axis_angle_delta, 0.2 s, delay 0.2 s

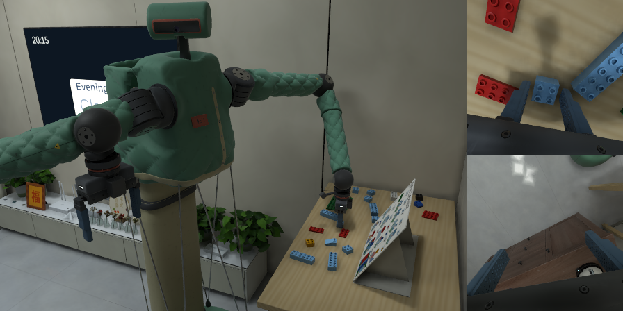R 441 -595 537, 0 0 -100, 0 100 0, 110. L 436 517 23, 0 0 -100, -38 92 0, 43. Base. Camera 1145 -990 970, -62 70 -35, 76 65 -4

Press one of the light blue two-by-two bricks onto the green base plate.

right position: -0.1 0.0 0.0; rotation: -0.32 -0.89 -0.32 0.1
left position: 0.0 0.0 -0.4; rotation: 0.08 1.00 -0.01 0.1; gripper: 0.3
base: 0.0 0.0 0.0
